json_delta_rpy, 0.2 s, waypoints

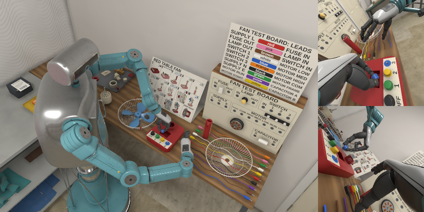R 594 -94 92, 40 59 -70, 1 76 65, 96, tips 15 -12 123, 21 106 124, 4 106 125. L 472 33 84, -13 -7 -99, -97 23 11, 4, tips 15 -33 125, 16 -59 126, 7 -45 62. Base. Camera 265 -932 1281, 13 69 -71, 99 -16 2

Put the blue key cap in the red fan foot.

{"right": {"position": {"x": 0.0, "y": 0.1, "z": 0.0}, "thumb": {"thumb_x": -0.1, "thumb_y": 0.1, "thumb_z": 0.0}, "index": {"index_x": 0.0, "index_y": -0.1, "index_z": 0.0}}, "left": {"position": {"x": -12.2, "y": -7.6, "z": 10.1}, "rotation": {"roll": -3.3, "pitch": 6.8, "yaw": 3.8}, "grip": 0.00, "thumb": {"thumb_x": 0.9, "thumb_y": -8.3, "thumb_z": -2.1}, "index": {"index_x": 1.2, "index_y": 8.2, "index_z": -2.4}, "middle": {"middle_x": 0.0, "middle_y": 0.0, "middle_z": -0.1}}}
